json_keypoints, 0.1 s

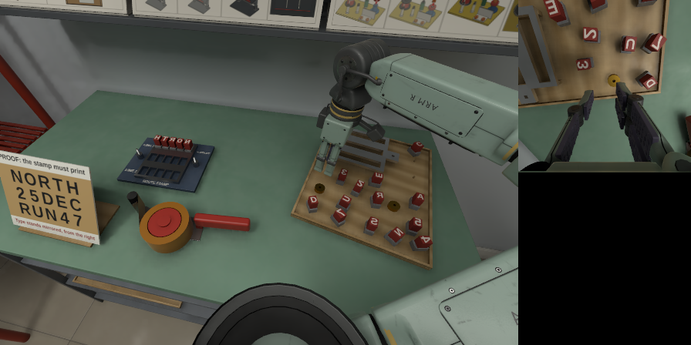R 666 -67 900, 1 1 -100, -94 34 0, 34. Base. Head 12 49. Camera 232 16 1336, 64 14 -76, 21 -98 0
{"arm": {"points": [665.8, -68.0, 1020.4, 691.8, -76.2, 900.4, 641.1, -57.6, 900.3]}, "base": [0.0, 0.0, 0.000], "head": [0.210, 0.863]}

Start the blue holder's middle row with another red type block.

{"arm": {"points": [660.8, -126.2, 1018.4, 685.6, -136.8, 898.4, 635.8, -116.0, 898.4]}}
